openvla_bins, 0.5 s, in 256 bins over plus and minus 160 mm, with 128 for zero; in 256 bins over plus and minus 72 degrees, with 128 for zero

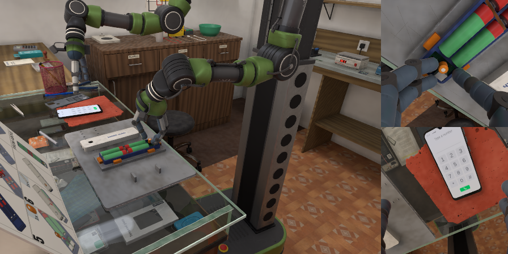R -398 -161 1008, -6 89 45, -17 -46 87, 126, tips 0 -75 146, 12 74 147, -12 74 147. L -123 28 856, -11 83 55, -95 -24 17, 16, tips 0 18 146, 12 -16 146, -12 -15 146. Base. Camera 488, 5 -88 -47

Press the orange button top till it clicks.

128 128 128 128 128 128 255 128 128 128 128 128 128 128 128 128 128 128 130 121 130 123 31 128 127 128 128 128 128 128 128 128 128 128 128
